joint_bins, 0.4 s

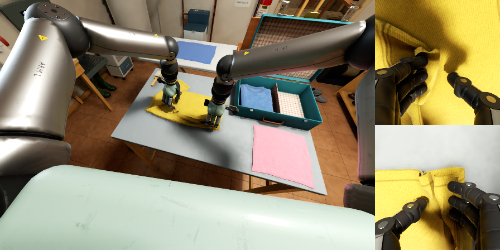R joints 109 15 -124 100 -59 13 3, 511 -70 28, 0 0 -100, -99 17 0, 30, tips 0 -24 145, 23 23 147, 0 23 147, -23 24 147. L joints 105 21 -123 83 -65 17 -62, 597 157 29, -1 1 -100, 83 -55 -1, 27, tips 0 23 145, 23 -22 147, 0 -22 147, -23 -22 147. Torso joints 704. Base. Head 8 58. Camera 124 10 576, 52 7 -85, 14 -99 0

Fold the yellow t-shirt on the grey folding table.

128 126 127 114 127 135 118 79 128 127 128 128 130 128 128 129 128 128 129 128 127 117 128 111 126 136 123 80 128 131 128 128 125 128 128 125 128 128 125 128 128 128 128 128 128 128
